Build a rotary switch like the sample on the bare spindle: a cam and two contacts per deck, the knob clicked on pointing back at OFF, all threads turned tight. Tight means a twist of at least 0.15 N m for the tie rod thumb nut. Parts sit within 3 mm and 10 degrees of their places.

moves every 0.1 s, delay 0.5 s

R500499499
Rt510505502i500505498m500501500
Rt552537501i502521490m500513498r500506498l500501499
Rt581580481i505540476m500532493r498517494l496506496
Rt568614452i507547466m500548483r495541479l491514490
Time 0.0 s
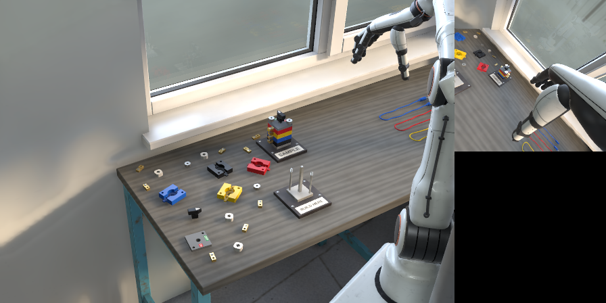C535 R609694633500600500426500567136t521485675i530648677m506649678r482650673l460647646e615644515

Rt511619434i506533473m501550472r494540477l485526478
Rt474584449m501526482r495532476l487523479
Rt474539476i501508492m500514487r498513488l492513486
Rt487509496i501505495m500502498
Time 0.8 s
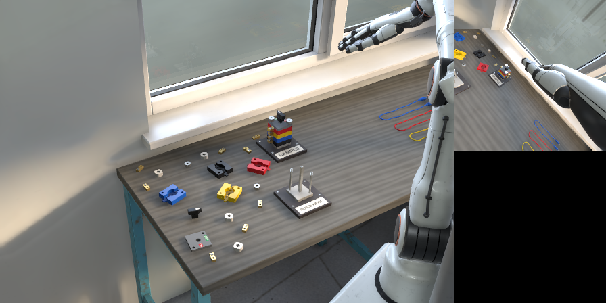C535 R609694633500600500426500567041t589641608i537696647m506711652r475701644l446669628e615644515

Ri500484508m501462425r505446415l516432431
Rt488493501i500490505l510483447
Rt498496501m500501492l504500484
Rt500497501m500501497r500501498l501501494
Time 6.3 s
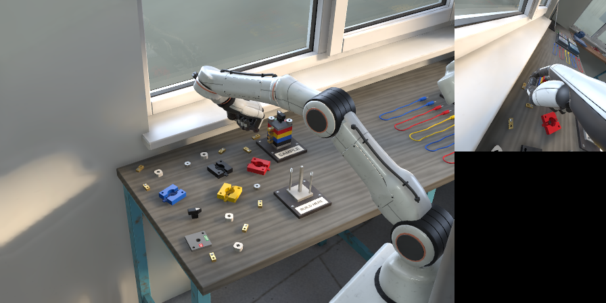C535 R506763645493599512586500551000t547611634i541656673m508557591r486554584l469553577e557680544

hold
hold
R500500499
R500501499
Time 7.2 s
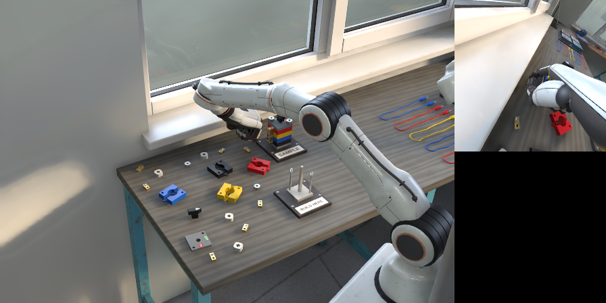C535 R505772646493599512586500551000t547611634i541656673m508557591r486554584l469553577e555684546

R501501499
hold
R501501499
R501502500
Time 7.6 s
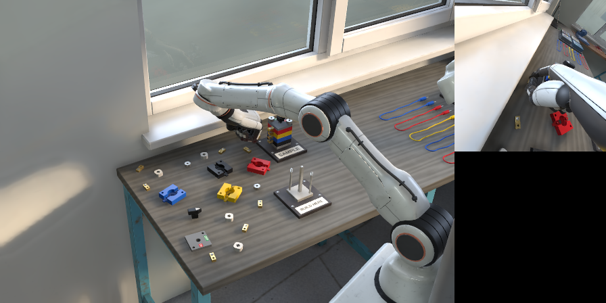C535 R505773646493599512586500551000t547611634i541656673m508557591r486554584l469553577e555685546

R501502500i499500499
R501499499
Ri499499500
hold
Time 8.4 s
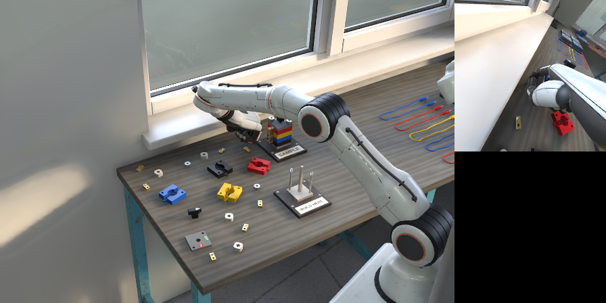C535 R505774646493599513586499551000t547611634i541657672m508557591r486554584l469553577e555685546

hold
R500500500
hold
R500500499
R499500498
R497500497
R495500496500500501500
R494500496
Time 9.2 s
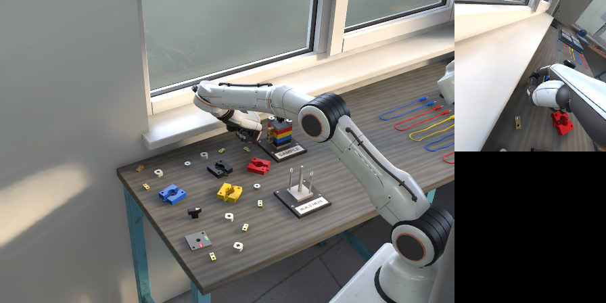C535 R505774646493599513586500551000t547611634i541656672m508557591r486554584l469553577e555685546

R492500495
R491500494
R490500493
R490500493i500497501
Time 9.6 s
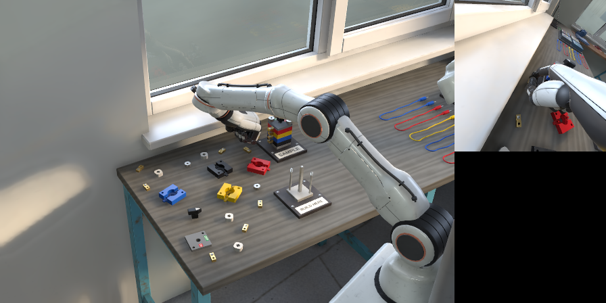C535 R504774645493599513586500551000t547611634i541656672m508557591r486554584l469553577e555685546

R490499493
R489500493
R490500493
R490500493i499498501
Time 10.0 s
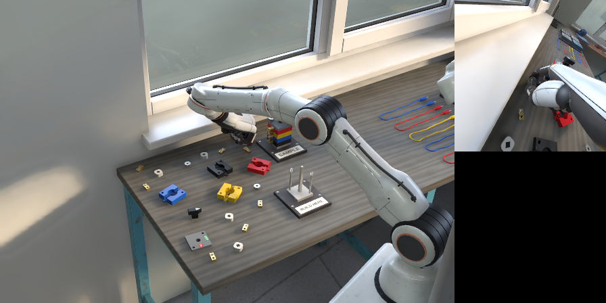C535 R501774643493599513586500551000t547611634i541657672m508557591r486554584l469553577e553686545

R491500494
R492500495
R494500496
R496500497
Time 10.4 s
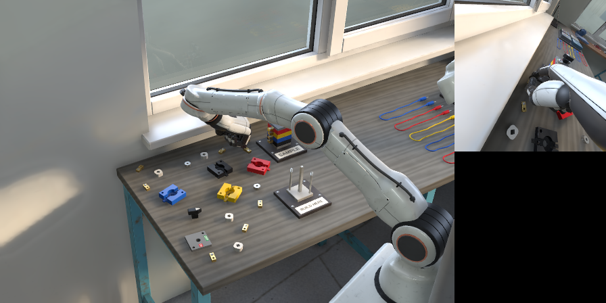C535 R496774640493599513586500551000t547611634i541656672m508557591r486554584l469553577e550688544

R498499498i499497501
hold
Ri499497501
Ri500497501
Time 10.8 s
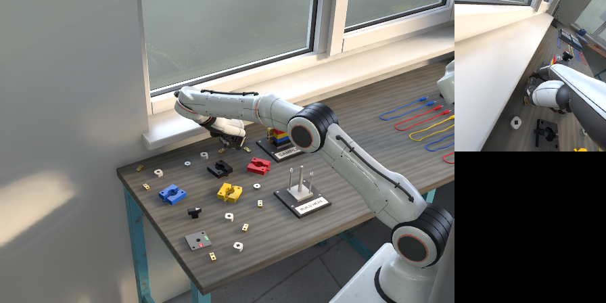C535 R492774638493599513586500551000t547611634i541657672m508557591r486554584l469553577e548690543

hold
hold
R501496500500500500500
R502492500
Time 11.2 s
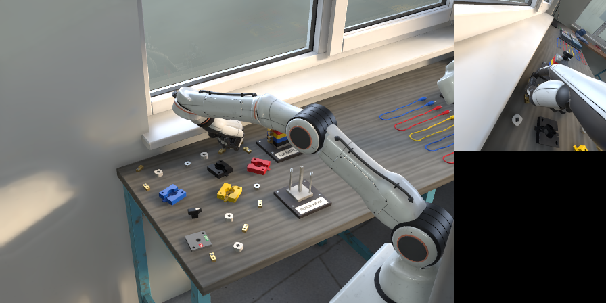C535 R491774637493599513586500551000t547611634i540656672m508557591r486554584l469553577e548691543

R506486503500500501500i500500501
R513482508501500501500i500502499
R520485514503500500500i500502499
R524491517504501500500
R526496520506501500500
R525498520506501500500
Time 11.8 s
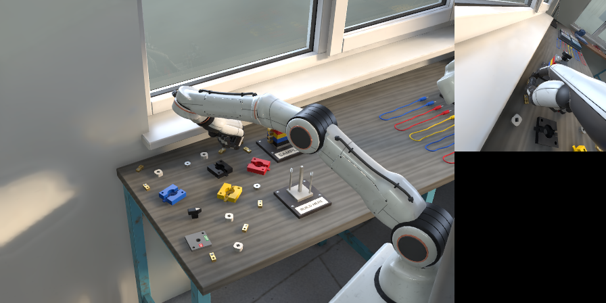C535 R491772637493599513586499551000t547611634i541653673m508557591r486554584l469553577e548691543

R520499515505501500500
R514499510504501500500
R507499504
hold
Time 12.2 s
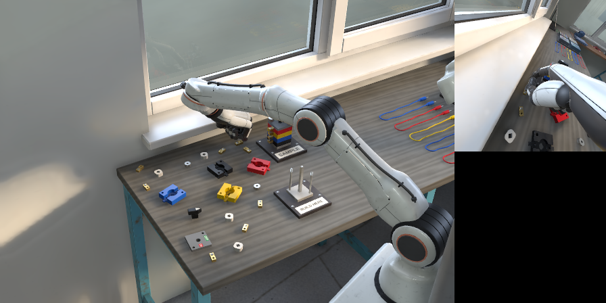C535 R498767643492598517586498550000t547611634i541655672m508557591r486554584l469553577e552685543

hold
hold
Rt499498503i499500500
Rt498478522i494499502m500500502
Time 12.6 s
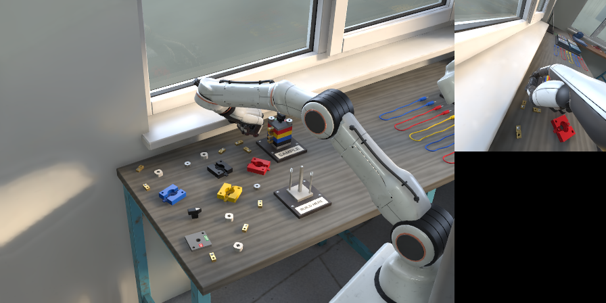C535 R507766650492597524587495549000t547611634i541656672m508557591r486554584l469553577e557681544

Rt490434543i488496503m501502507r500500502l501501501
Rt484399539i489492504m501501508r500502507l501500502
Rt483412519i490494502m501503510l501502506
Rt484440498i492497501m500502507r500501504l501501505
Rt490470494m500503505r500501502
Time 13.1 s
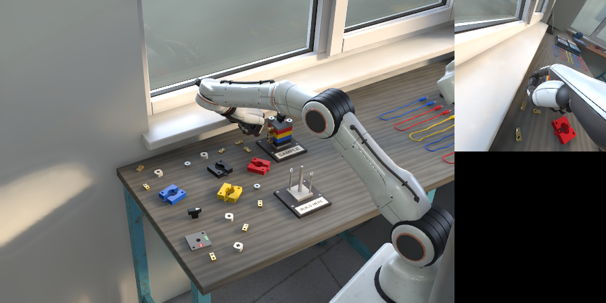C535 R507766650493597525587494549000t546609637i540656672m508557591r486554584l469553577e557681544

Rr500501502l500501502
hold
Rr500501502
hold
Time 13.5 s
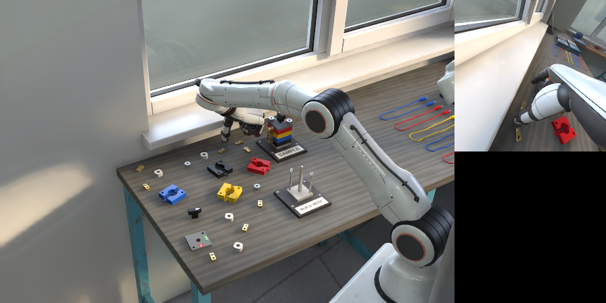C535 R507766650493597525587494549078t529506680i525649676m509560602r486555590l470554582e557681544

hold
hold
hold
hold
